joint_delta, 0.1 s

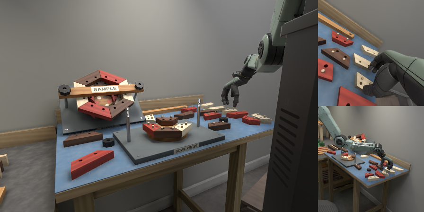R joints 6 26 64 22 -60 -39, 732 10 66, 0 0 -100, 89 45 0, 54, tips 19 20 149, 31 93 150, 8 93 150, -13 48 79. Torso joints 765. Base. Camera -355 251 281, 96 17 -22, 17 -99 -1

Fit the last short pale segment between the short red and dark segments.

R505492489507515486496t500503500i500498500m500498500r500500500
